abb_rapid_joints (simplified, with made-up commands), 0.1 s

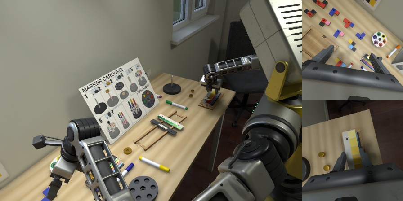R joints 76 70 -91 106 -125 96 125, 411 -450 66, 3 -53 -85, -100 -6 0, 41. L joints 52 70 -31 99 -122 94 45, 491 478 222, 43 25 -87, 50 -87 0, 110. Torso joints 364. Base. Camera 46 621 732, 51 -66 -56, -80 -60 -3
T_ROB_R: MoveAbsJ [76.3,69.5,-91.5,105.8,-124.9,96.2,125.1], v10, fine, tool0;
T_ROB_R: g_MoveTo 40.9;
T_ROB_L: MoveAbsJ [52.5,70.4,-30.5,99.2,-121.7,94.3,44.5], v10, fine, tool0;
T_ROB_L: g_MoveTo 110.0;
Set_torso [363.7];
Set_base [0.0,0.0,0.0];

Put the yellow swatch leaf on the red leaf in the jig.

T_ROB_R: MoveAbsJ [76.1,68.7,-91.4,103.3,-125.2,95.0,123.8], v100, fine, tool0;
T_ROB_R: g_MoveTo 33.1;
